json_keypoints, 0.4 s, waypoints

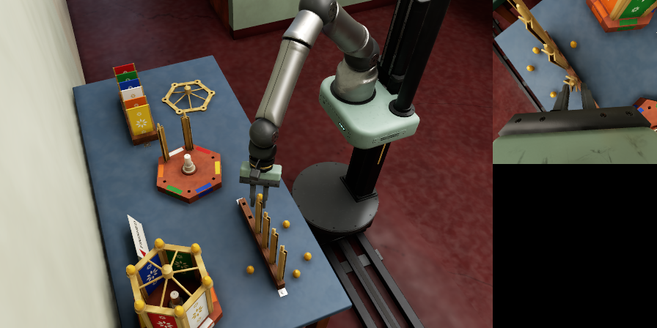R 556 350 160, 17 30 -94, 87 -50 0, 22. Camera 852 1023 1202, -23 -60 -76, -93 36 0
{"arm": {"points": [535.4, 314.5, 272.3, 537.8, 360.6, 159.6, 574.0, 339.8, 159.6]}}

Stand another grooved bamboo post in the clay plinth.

{"arm": {"points": [535.3, 314.3, 272.5, 547.1, 355.0, 159.8, 564.4, 345.0, 159.8]}}
